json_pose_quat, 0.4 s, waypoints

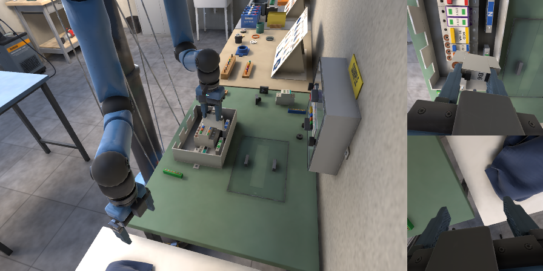R 361 -528 132, 0 0 -100, 0 -100 0, 94. L 367 -64 163, 0 0 -100, 100 0 0, 44. Base. Camera 719 -727 738, -38 64 -67, 89 45 -8
{"right": {"position": [0.361, -0.528, 0.132], "rotation": [0.000, 1.000, 0.000, 0.000], "gripper": 0.094}, "left": {"position": [0.367, -0.064, 0.163], "rotation": [0.001, -0.706, -0.708, 0.000], "gripper": 0.044}, "base": [0.000, 0.000, 0.000]}

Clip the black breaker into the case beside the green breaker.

{"left": {"position": [0.337, -0.112, 0.155], "rotation": [0.000, -0.646, -0.764, 0.002], "gripper": 0.032}}
